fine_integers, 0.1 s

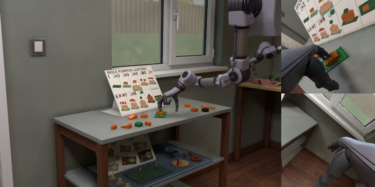R 365 -429 198, 0 0 -100, 100 0 0, 96, tips 15 -12 123, 26 105 124, 5 106 125, -16 106 122, -40 102 103. L 460 267 44, -3 9 -100, -75 -66 -4, 80, tips 15 1 124, 25 -95 125, 5 -94 125, -11 -40 66, -27 -37 59. Base. Camera -833 1570 477, 75 -63 -18, -64 -77 0
36494,-42853,19781,22210,22214,7,9600,1502,-1203,12307,2592,10541,12444,500,10632,12533,-1610,10616,12175,-3972,10201,10319,46027,26741,4433,-27975,12669,970,8027,1516,68,12436,2488,-9474,12529,500,-9443,12510,-1133,-4041,6634,-2702,-3746,5909,0,0,0

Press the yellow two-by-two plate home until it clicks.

36439,-42834,19775,22213,22217,1,9600,1499,-1201,12307,2592,10539,12445,500,10631,12533,-1610,10615,12175,-3972,10200,10320,45581,26698,3560,-28212,12768,1420,7990,1529,89,12501,2488,-9382,12567,500,-9463,12510,-1127,-4067,6601,-2716,-3731,5895,7,24,1
